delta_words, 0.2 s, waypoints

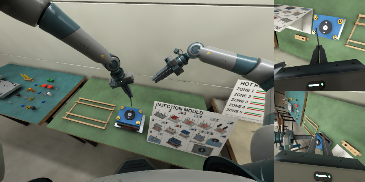R 119 395 458, -71 70 -6, 70 71 7, 22. L -43 467 385, 30 95 2, -95 30 -9, 4. Base. Camera 1551, 0 74 67, 100 0 0

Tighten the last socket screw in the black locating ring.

R right 16 up 1 away 2 tipaway 0 L right 3 down 37 near 64 tipnear 2 tipleft 17 close 4 B499501500
